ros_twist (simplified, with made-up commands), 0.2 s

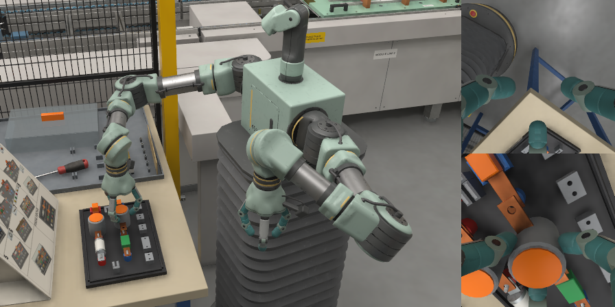R 507 -102 938, 0 0 -100, -33 94 0, 41, tips 0 -29 146, 24 14 146, -25 14 146. L 300 371 1159, 0 0 -100, 50 87 0, 47, tips 0 32 146, 27 -16 146, -27 -16 147. Base. Camera 805 1203 2027, -37 -74 -56, -90 43 3

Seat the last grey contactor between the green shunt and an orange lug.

right_twist: {linear: {x: 0.001, y: -0.002, z: -0.001}, angular: {x: 0.00, y: 0.00, z: 0.00}}
right_gripper: {position: 0.026}
right_thumb: {thumb_x: 0.000, thumb_y: 0.000, thumb_z: 0.000}
right_index: {index_x: 0.000, index_y: 0.000, index_z: 0.000}
right_middle: {middle_x: 0.000, middle_y: 0.000, middle_z: 0.000}
left_twist: {linear: {x: 0.000, y: 0.000, z: 0.000}, angular: {x: 0.00, y: 0.00, z: 0.00}}
left_gripper: {position: 0.047}
left_thumb: {thumb_x: 0.000, thumb_y: 0.000, thumb_z: 0.000}
left_index: {index_x: 0.000, index_y: 0.000, index_z: 0.000}
left_middle: {middle_x: 0.000, middle_y: 0.000, middle_z: 0.000}
cmd_vel: {linear: {x: 0.000, y: 0.000}, angular: {z: 0.00}}
